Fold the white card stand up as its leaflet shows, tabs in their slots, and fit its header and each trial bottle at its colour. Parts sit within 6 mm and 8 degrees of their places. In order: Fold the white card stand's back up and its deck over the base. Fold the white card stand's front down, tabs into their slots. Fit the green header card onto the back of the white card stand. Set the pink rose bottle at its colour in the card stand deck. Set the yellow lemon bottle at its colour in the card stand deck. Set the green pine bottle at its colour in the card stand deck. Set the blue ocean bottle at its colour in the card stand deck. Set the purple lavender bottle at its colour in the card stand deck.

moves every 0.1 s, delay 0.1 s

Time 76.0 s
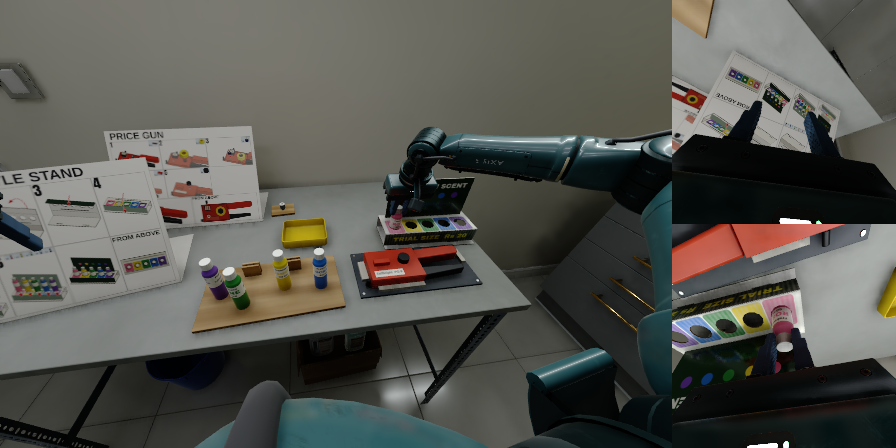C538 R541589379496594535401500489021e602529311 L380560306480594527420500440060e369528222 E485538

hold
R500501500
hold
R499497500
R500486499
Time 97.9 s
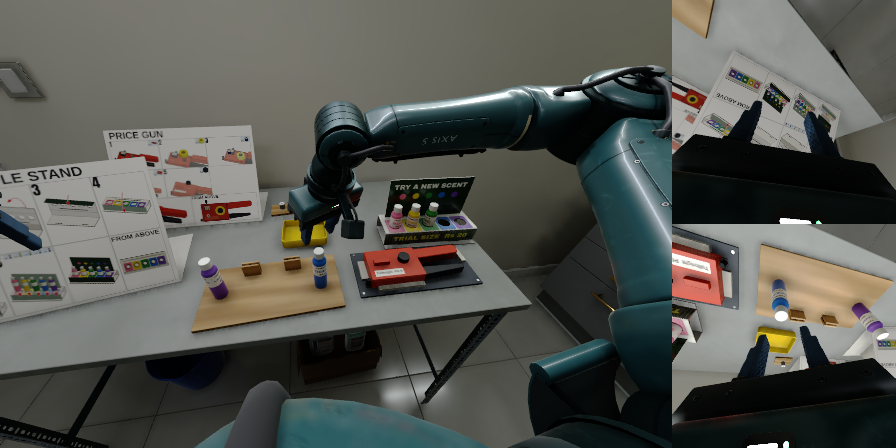C538 R491572333479594527421500439044e577516320 L380559306479594527420500440060e369527222 E485538

hold
R501501501
hold
hold
hold
R500513500500500500494
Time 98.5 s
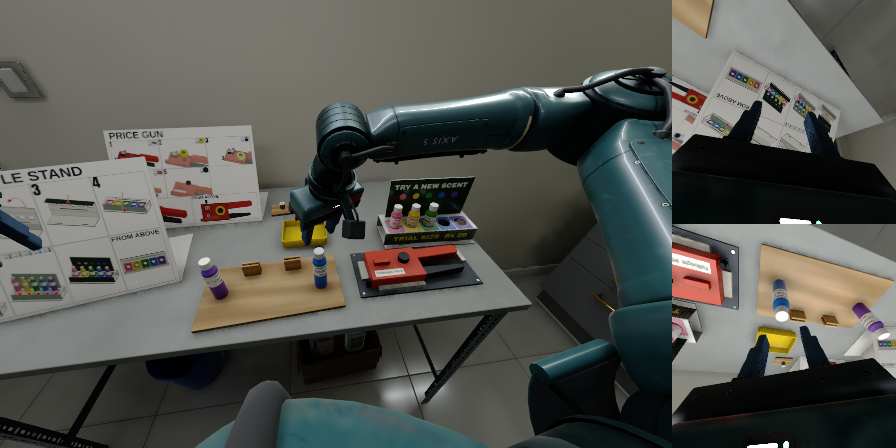C538 R491572333479594527421500439044e578516320 L380559306480594527420500440060e369527222 E485538

R500526501
R500529500
R500524500
R500521499
R501519500
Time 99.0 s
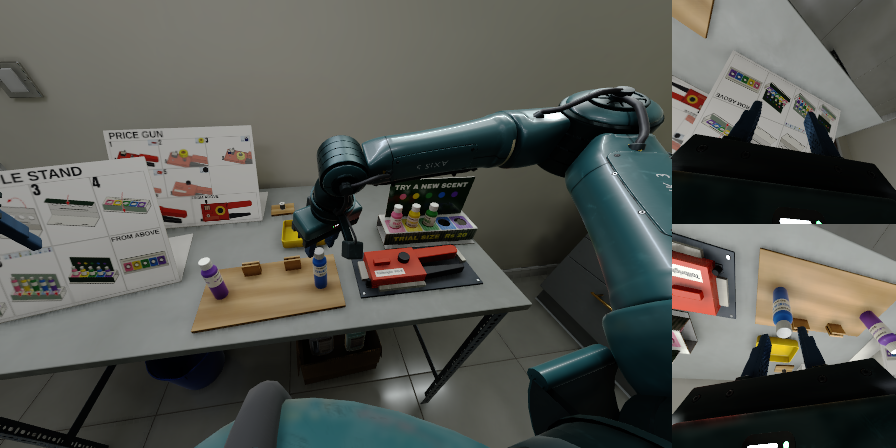C538 R491582333479594527421500439038e577521322 L380559306480594527420500440060e369527222 E485538

R501511500
R500504500
hold
hold
R500500500500500500479
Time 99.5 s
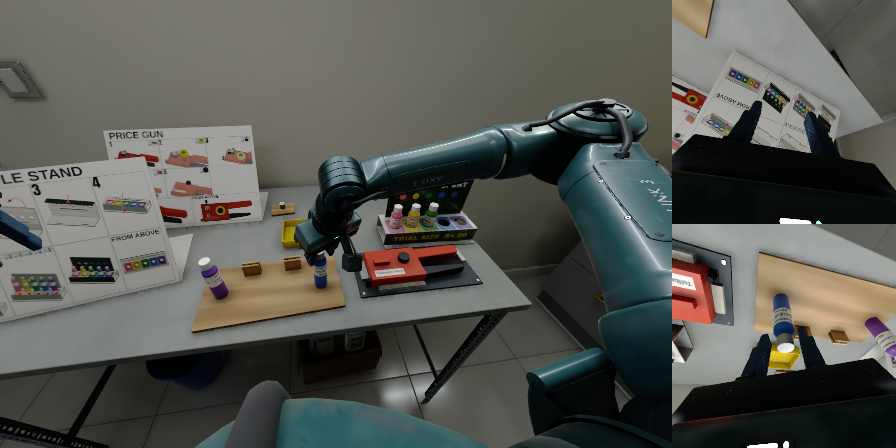C538 R491588333479594527421500439038e577524322 L380559306480594527420500440060e369527222 E485538

hold
hold
hold
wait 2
R500500501500500500495
hold
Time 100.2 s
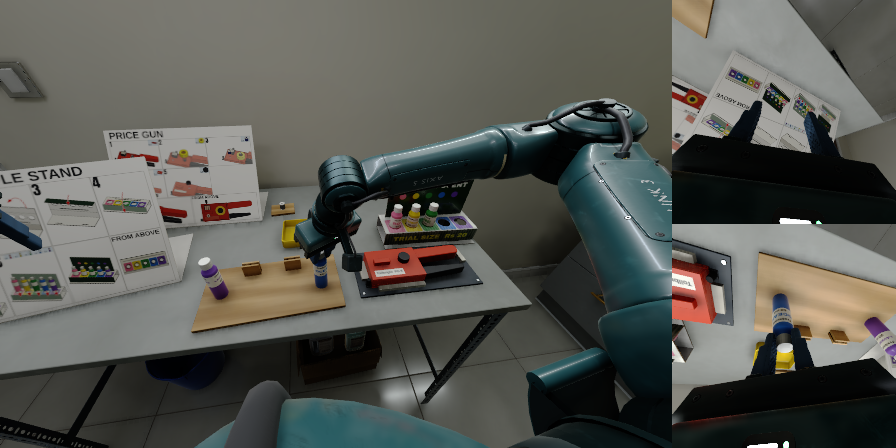C538 R491588333479594527421500439021e577524322 L380559306480594527420500440060e369527222 E485538

R500500500
hold
hold
hold
hold
R503486501
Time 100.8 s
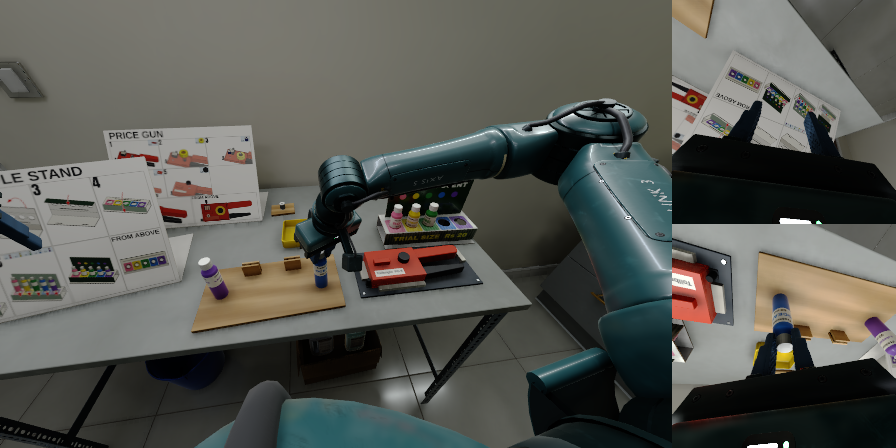C538 R491588333479594527421500439021e577524322 L380559306480594527420500440060e369527222 E485538

R507471503500502500500
R517462507500506500500e515480489
R527464511500510500500e522482486
R538472514500513500500
R544483516500513500500
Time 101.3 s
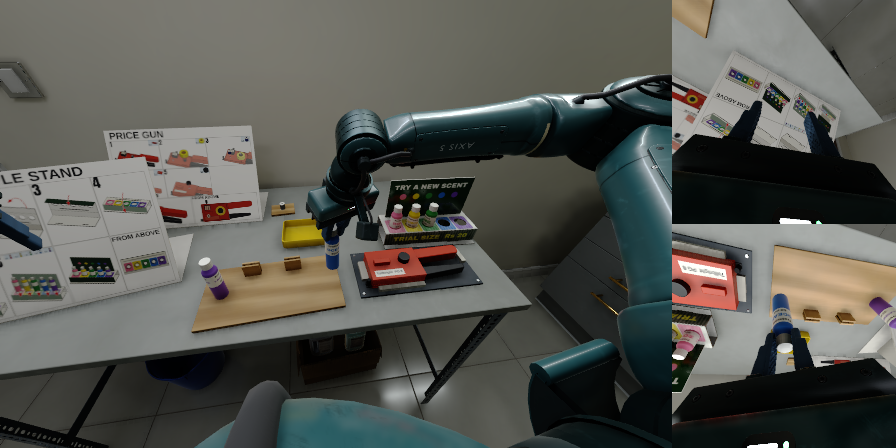C538 R500573337482594529415500448021e584517318 L380560306480594527420500440060e369527222 E485538

R548492518500513500500
R551496519500513500500
R551498519500513499500
R551498519500513499500
R551497519500513500500e527508478
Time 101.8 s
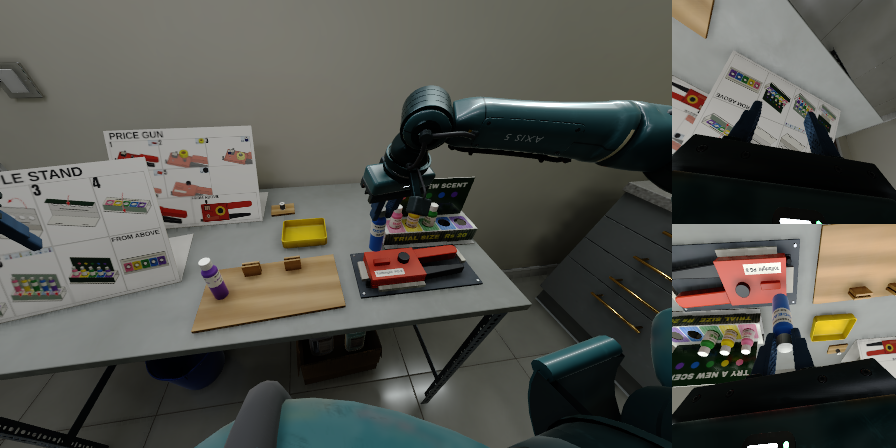C538 R525569347490594533405500470021e602521309 L380560306480594527420500440060e369527222 E485538

R551497519500512500500
R551497519500512500500
R550498519500513499500
R551498519500513499500
R551498519500513500500
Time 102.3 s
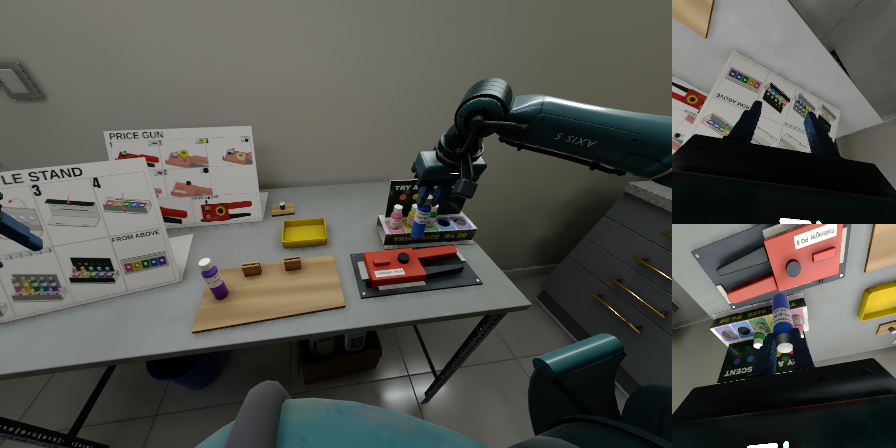C538 R552568358497594534400500492021e615527298 L380560306480594527420500440060e369527222 E485538

R550498520501513500500
R547499520501512499500
R539501523500510499500e502500497
R530504526500508500500e497498504
R518507530501505500500e492496511
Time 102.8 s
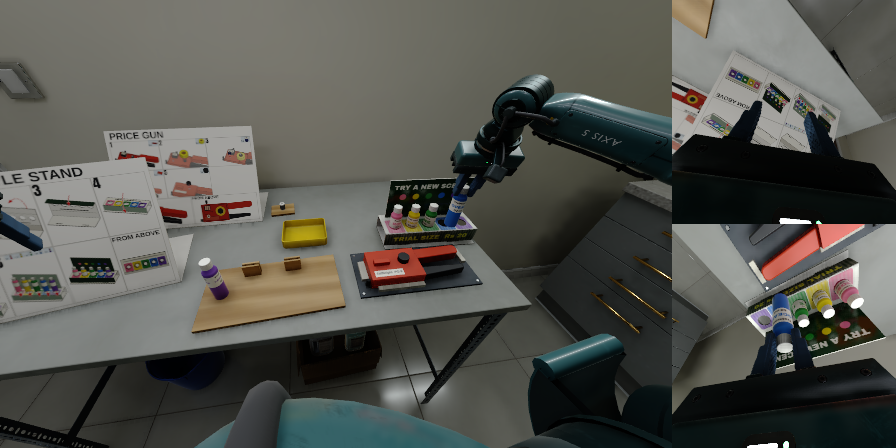C538 R576567370505594534401500513021e620530292 L380560306480594527420500440060e369527222 E485538

R509510530501503499500
R503506520
R500502508500500500500
hold
hold
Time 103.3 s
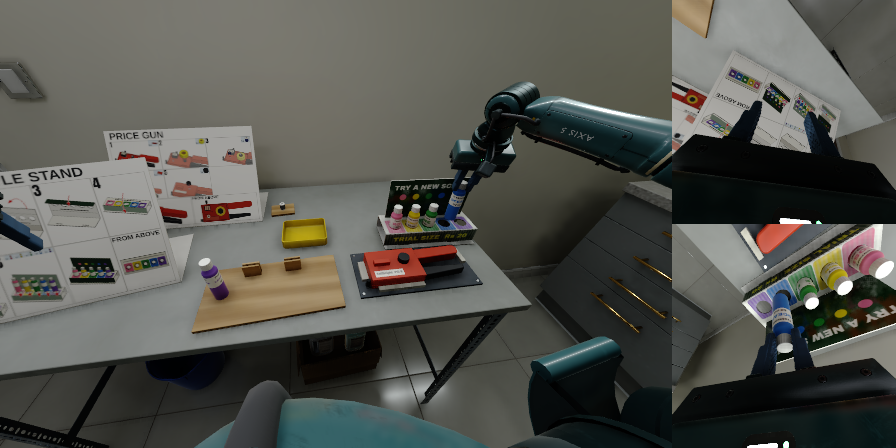C538 R579571380506594534401500517021e616529297 L380560306480594527420500440060e369528222 E485538

hold
hold
R500500499
hold
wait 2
R499509505
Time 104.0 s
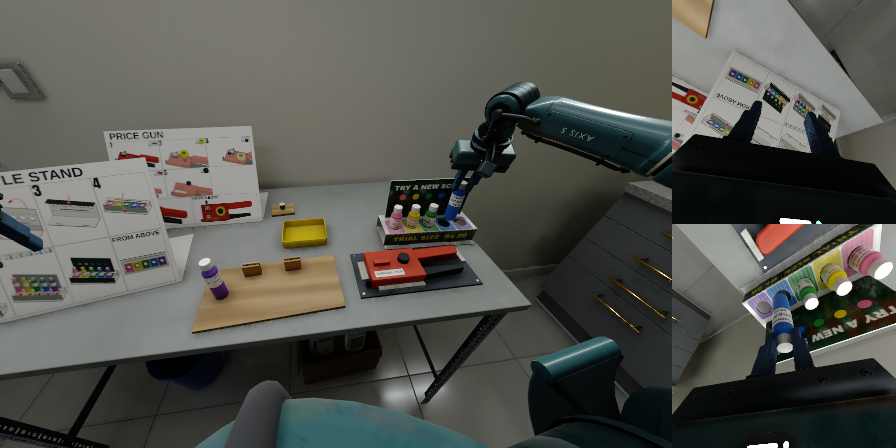C538 R579571380506594534401500517021e616529297 L380560306480594527420500440060e369528222 E485538

R498517510
R499519509
R499514504
R500513500
R500514500
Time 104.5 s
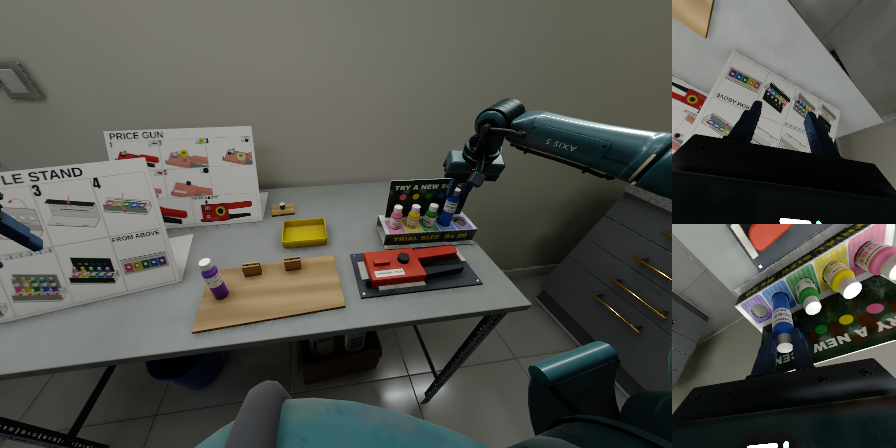C538 R579578383506594534401500517021e615530299 L380560306480594527420500440060e369528222 E485538

R500520500
R500524500
R500521499
R500514499
R500507499
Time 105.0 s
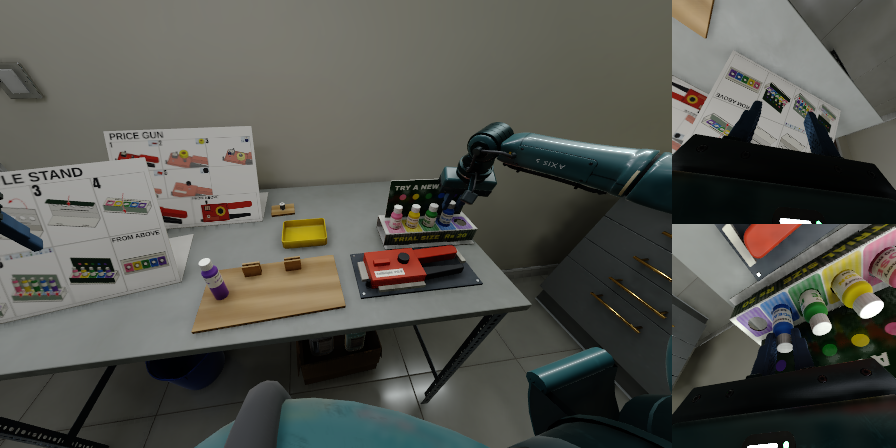C538 R579588383506594534401500517021e615533299 L380560306480594527420500440060e369528222 E485538

R500502500
hold
hold
R500501500500500500515
hold
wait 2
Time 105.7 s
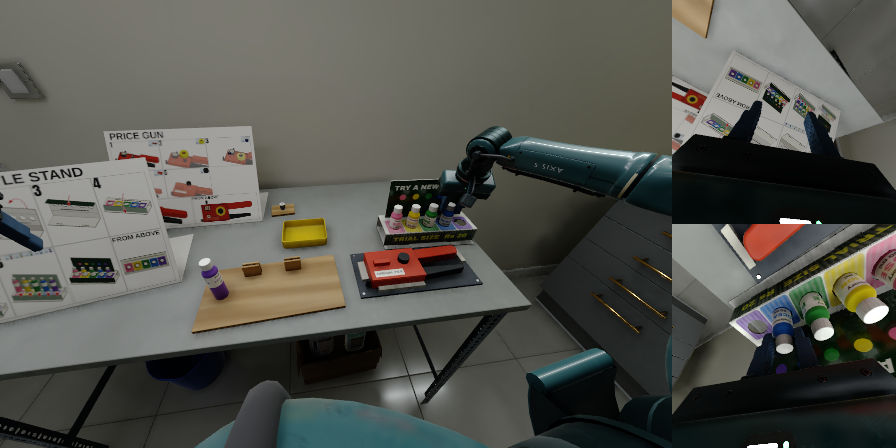C538 R579590383506594534401500517033e615534299 L380560306480594527420500440060e369528222 E485538

R500493500
R499480499
R492473496500499500508
R481476491500496500500
R468483488500492500500e496491503
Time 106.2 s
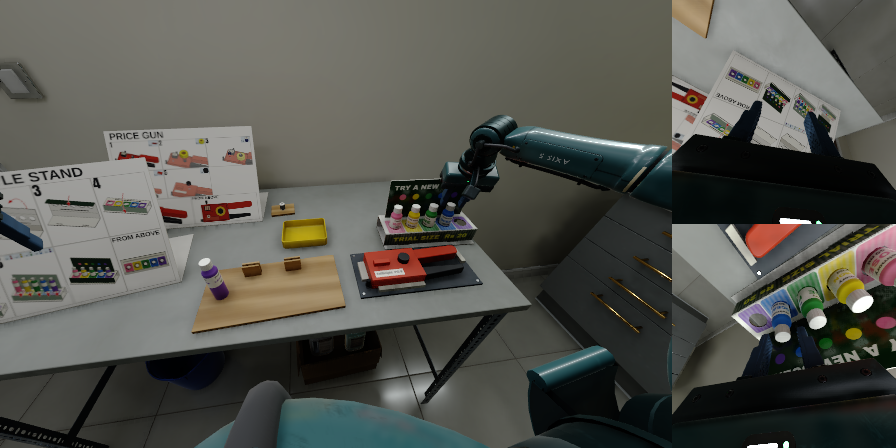C538 R578583382505594534401500516040e615532299 L380560306480594527420500440060e369528222 E485538

R457489485500490500500e493490506
R451492483500489500500
R450494482500488500500
R449494482500488500500
R449495482499488500500
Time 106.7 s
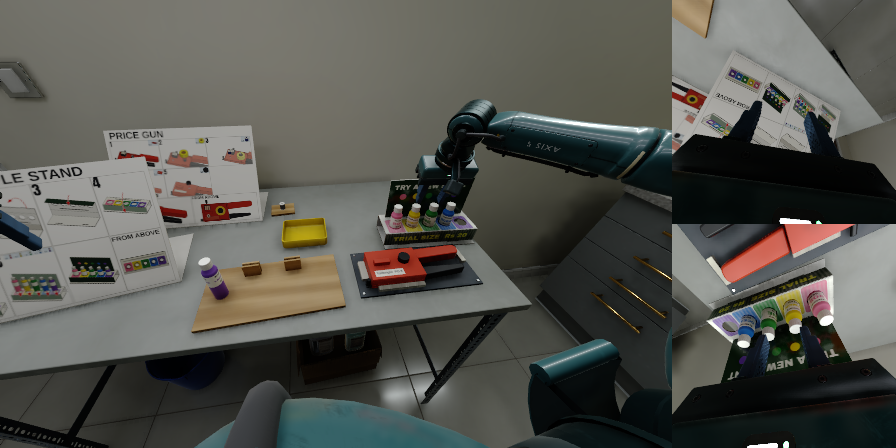C538 R556576373500594535400500499044e612528302 L380560306480594527420500440060e369527222 E485538

R450496482499488500500
R449497481500488500500e480489515
R449497481500488500500
R449497482500488500500
R449498482500488501500
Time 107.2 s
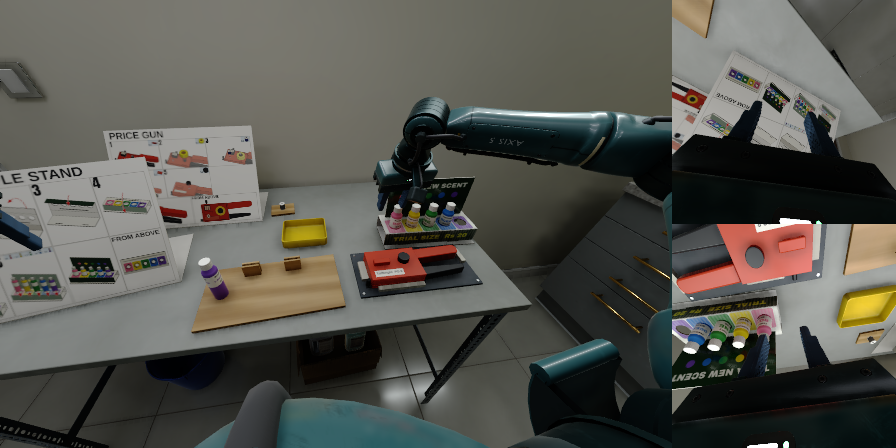C538 R529574363493594534403501477044e601523310 L380560306479594527420500440060e369527222 E485538

R449499482500488501500
R449499481500488500500e466491516
R450499482500489500500e465490514
R449498482500488501500
R450498482500488501500
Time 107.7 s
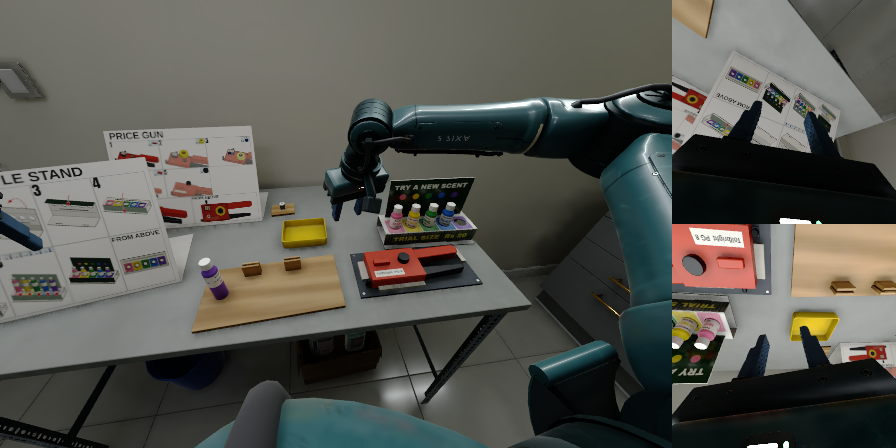C538 R502574352486594531410501456044e584519319 L380560306479594527420500440060e369527222 E485538

R450498482500488500500
R449499481500488500500
R449499481500488500500
R449499481500488500500
R450499482500488500500e457498501
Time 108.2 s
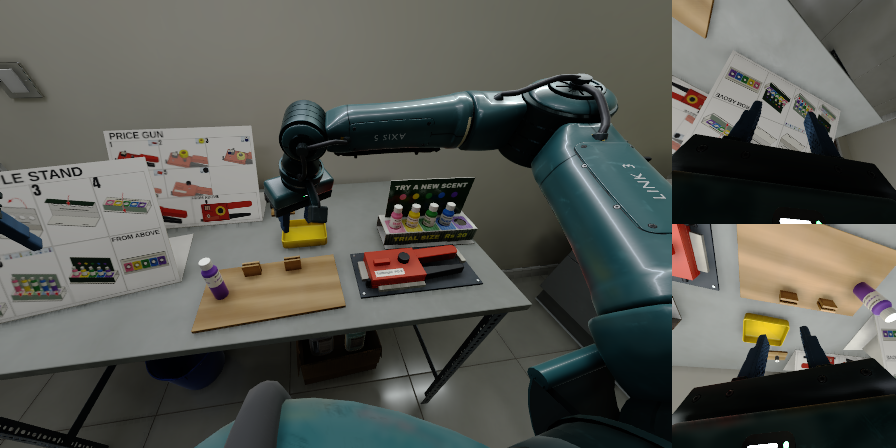C538 R476573341479594527422501438044e563518324 L380560306479594527420500440060e369527222 E485538

R449498481500488501500e457498498
R450498481500489501500e457500496
R450499481500488500500
R449499481500488500500
R449498481500488501500
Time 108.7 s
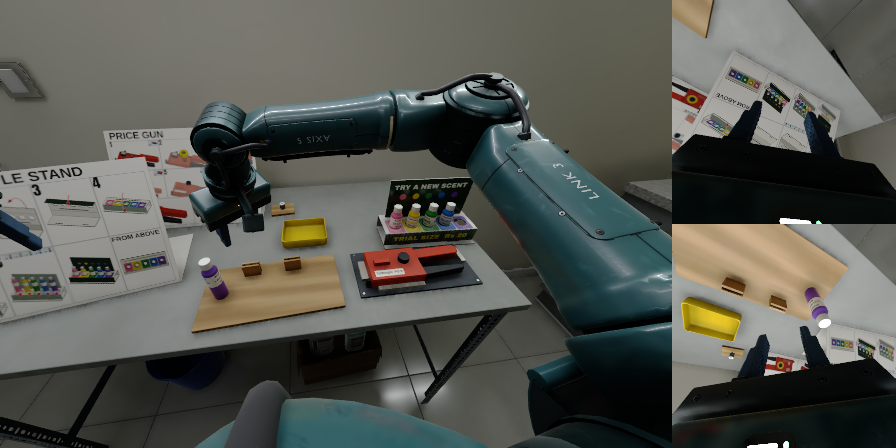C538 R452572332475594522435500424044e539518322 L380560306479594527420500440060e369527222 E485538

R461499485500491501500
R482500493
R496499499
hold
hold
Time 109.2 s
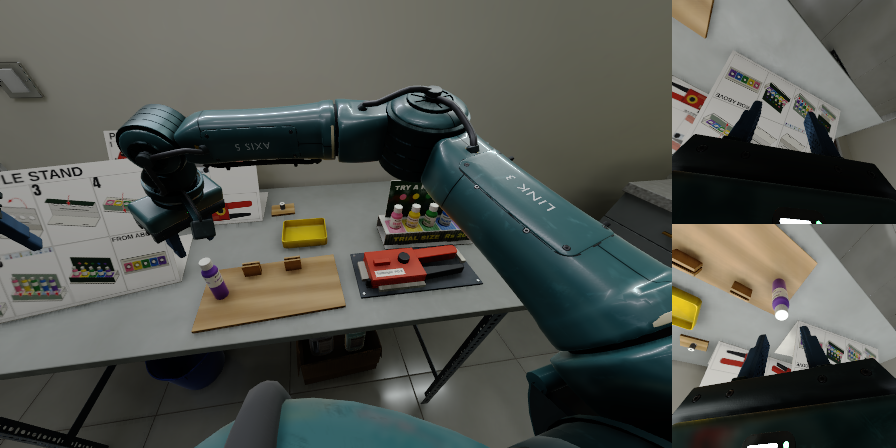C538 R434572324471594518447500415044e525520318 L380560306480594527420500440060e369527222 E485538

hold
hold
R501500501
hold
hold
hold
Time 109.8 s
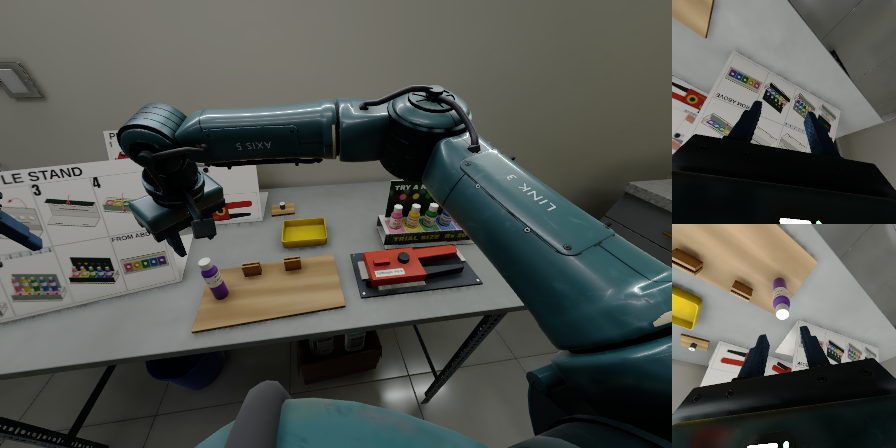C538 R434572325471594518447500415044e526520318 L380560306480594527420500440060e369527222 E485538

R500514499500499500494
R501527498
R501530499500500500500
R501526500
R500521499
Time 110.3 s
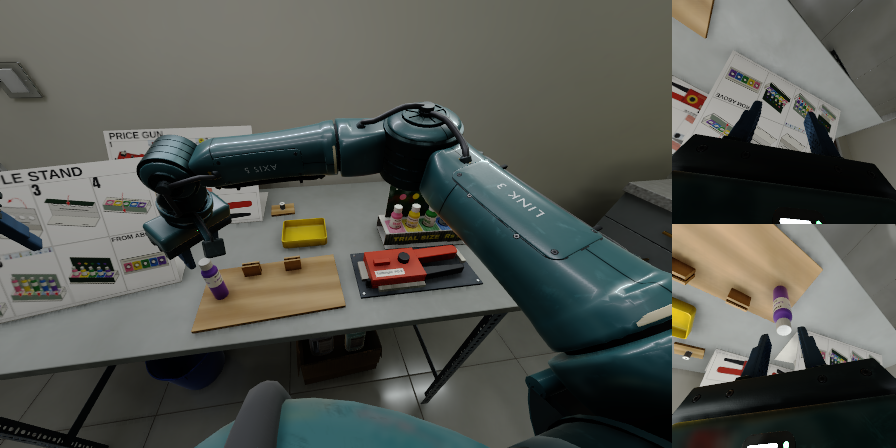C538 R434580324471594518448500415038e526524319 L380560306480594527420500440060e369527222 E485538

R500519499
R500511500
R500504500
R500500500
R500500500500500500479
hold
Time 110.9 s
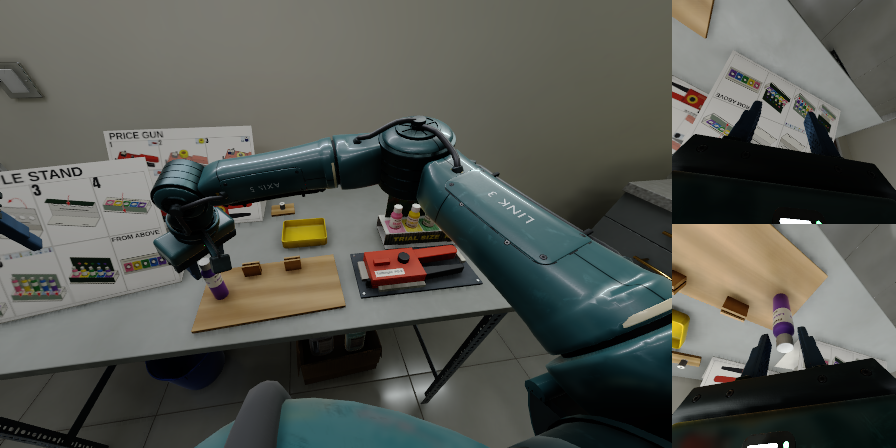C538 R434588324471594518447500415038e525528320 L380560306480594527420500440060e369527222 E485538

hold
hold
hold
hold
R500500500500500500494
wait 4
R504486501500501500500
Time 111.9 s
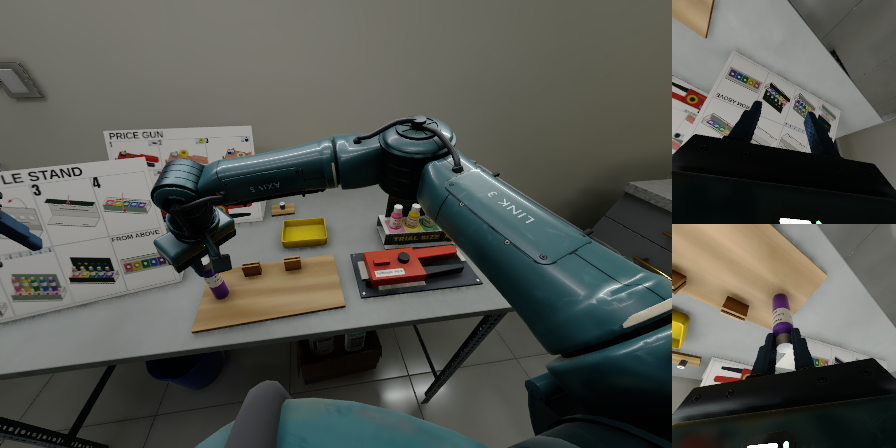C538 R434588324471594518447500415021e525528320 L380560306480594527420500440060e369527222 E485538

R510472503500503500500
R524465507500507500500
R537467510500510500500
R546474513500512500500
R550481514500512500500e544483504
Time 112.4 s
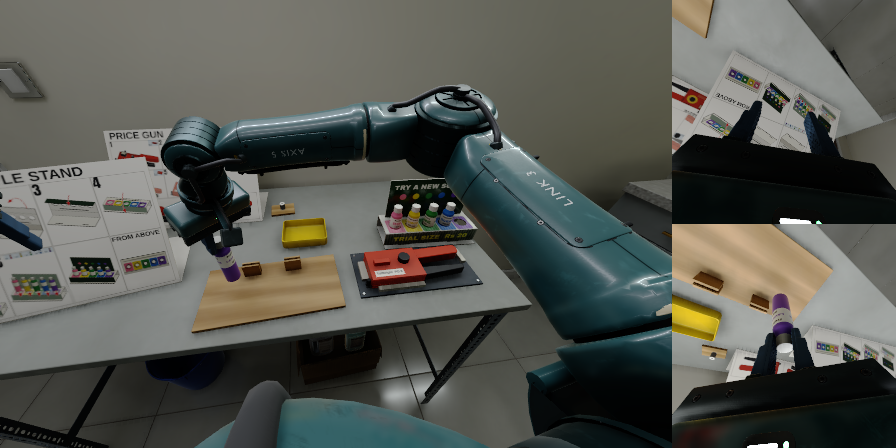C538 R446574328473594521438500421021e534520321 L380560306480594527420500440060e369527222 E485538

R553489514500512499500
R554495514499513499500
R555498515499513500500
R556499515500513500500
R555499515500512499500
